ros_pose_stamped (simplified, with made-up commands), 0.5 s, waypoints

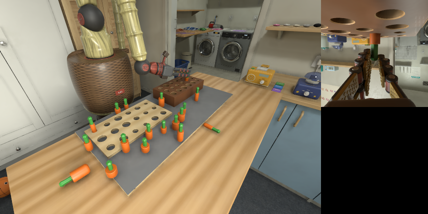R 443 319 121, 29 92 -27, -96 29 -3, 14. Camera 933 -354 419, -61 57 -55, 69 72 -2
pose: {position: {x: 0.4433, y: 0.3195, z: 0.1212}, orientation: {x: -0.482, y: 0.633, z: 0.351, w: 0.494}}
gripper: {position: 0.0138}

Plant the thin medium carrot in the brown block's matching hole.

pose: {position: {x: 0.4430, y: 0.3211, z: 0.1114}, orientation: {x: -0.519, y: 0.686, z: 0.295, w: 0.416}}
gripper: {position: 0.0000}
